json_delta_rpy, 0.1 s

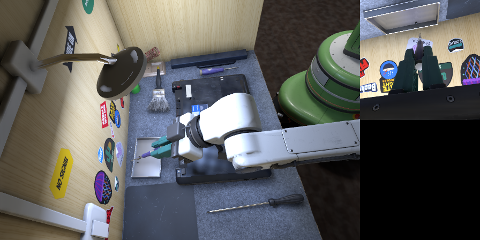R 979 -285 843, 50 -61 -62, 78 63 0, 13. Camera 1089 -46 1353, -34 -42 -84, -65 75 -11

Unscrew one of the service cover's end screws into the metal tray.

{"arm": {"position": {"x": -1.5, "y": 2.4, "z": 0.5}, "grip": 0.04}}
